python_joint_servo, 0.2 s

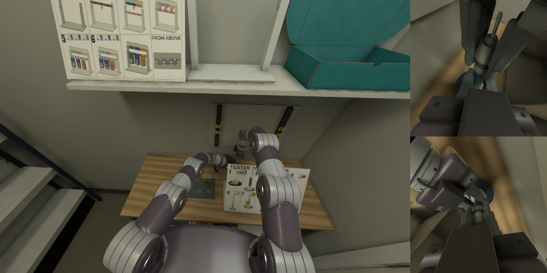R joints 0 62 11 59 -1 49 -69, 582 -194 985, -3 -1 -100, 93 -36 -2, 26. L joints -21 99 -5 44 -88 -49 51, 580 -196 930, 15 -87 -47, -98 -18 3, 25. Torso joints 860. Base. Camera 26 3 1739, 71 4 -70, 5 -100 0
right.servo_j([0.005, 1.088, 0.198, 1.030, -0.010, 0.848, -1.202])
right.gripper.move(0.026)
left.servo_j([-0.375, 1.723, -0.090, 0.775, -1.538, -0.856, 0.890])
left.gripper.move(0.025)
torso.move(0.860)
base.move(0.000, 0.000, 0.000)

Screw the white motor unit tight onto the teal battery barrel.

right.servo_j([0.008, 1.089, 0.201, 1.025, -0.005, 0.850, -0.738])
right.gripper.move(0.018)
left.servo_j([-0.375, 1.723, -0.090, 0.775, -1.537, -0.855, 0.889])
left.gripper.move(0.000)
